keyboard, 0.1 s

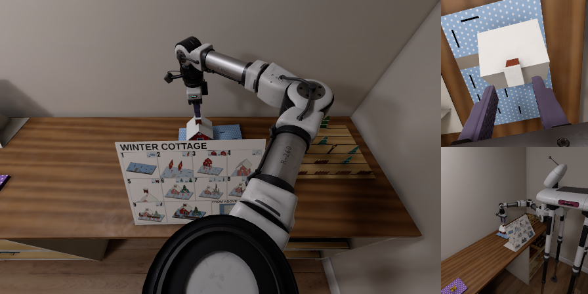R -88 486 550, 1 100 0, -9 0 100, 40. Base. Head 0 53. Camera 665, 0 80 61, 100 0 0

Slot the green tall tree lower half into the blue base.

B 0 -9 -0.1
